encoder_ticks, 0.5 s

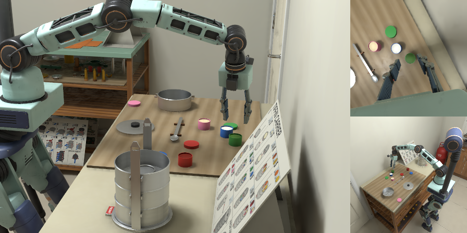R joints 7 61 24 49 -6 67 -70, 716 104 965, 6 26 -96, 97 -23 0, 57. Torso joints 387. Base. Camera 748 -1457 1552, -14 92 -36, 99 16 2
2127,2747,2316,2605,1980,2814,1247,57,387,0,0,2048

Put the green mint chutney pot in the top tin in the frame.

2132,2782,2312,2618,1976,2768,1233,57,387,0,0,2048
